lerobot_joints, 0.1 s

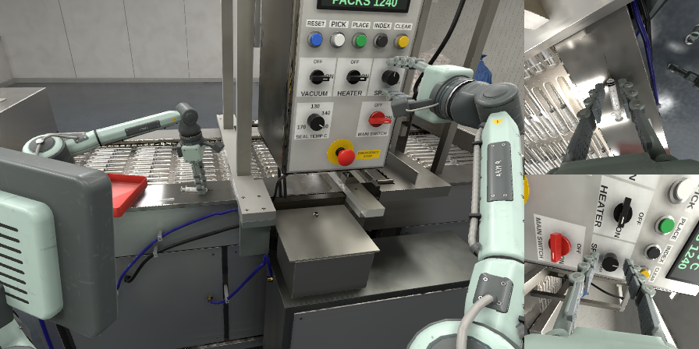R joints -40 138 58 55 -1 43 -146, 744 -239 1339, 71 71 0, -2 2 100, 46. L joints -62 146 72 63 -71 91 -29, 689 257 948, 14 -3 -99, -82 -57 -10, 27. Torso joints 238. Camera 58 -368 1446, 75 47 -46, 55 -83 4
{"right_j1.pos": -40.4, "right_j2.pos": 138.0, "right_j3.pos": 57.8, "right_j4.pos": 54.7, "right_j5.pos": -1.3, "right_j6.pos": 42.8, "right_j7.pos": -145.6, "right_grip.pos": 39, "left_j1.pos": -62.0, "left_j2.pos": 145.7, "left_j3.pos": 71.5, "left_j4.pos": 62.8, "left_j5.pos": -70.9, "left_j6.pos": 90.6, "left_j7.pos": -29.2, "left_grip.pos": 23, "t1.pos": 237.7}

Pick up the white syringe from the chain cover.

{"right_j1.pos": -40.3, "right_j2.pos": 138.0, "right_j3.pos": 57.8, "right_j4.pos": 54.7, "right_j5.pos": -1.3, "right_j6.pos": 42.9, "right_j7.pos": -145.5, "right_grip.pos": 39, "left_j1.pos": -61.9, "left_j2.pos": 145.7, "left_j3.pos": 71.5, "left_j4.pos": 62.8, "left_j5.pos": -70.9, "left_j6.pos": 90.6, "left_j7.pos": -29.2, "left_grip.pos": 0, "t1.pos": 237.7}
